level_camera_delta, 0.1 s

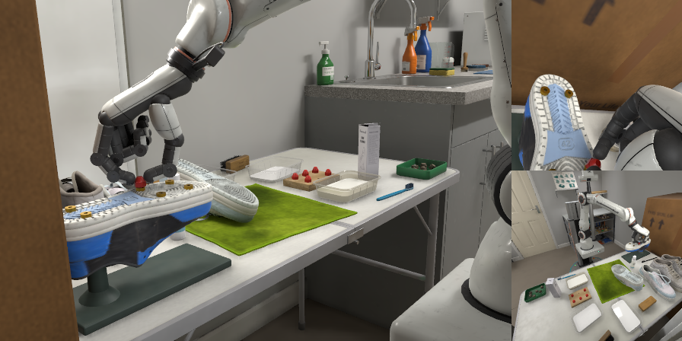R -193 214 776, -2 100 -1, -99 -3 -16, 2, tips 25 49 154, 26 82 157, 9 63 89, -15 60 80, -31 59 72. Base. Camera 1072, -1 24 97, 100 3 0

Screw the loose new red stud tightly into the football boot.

R501500501501521500498t500509496i502490495m500500500r500500500l501500500 B500500500
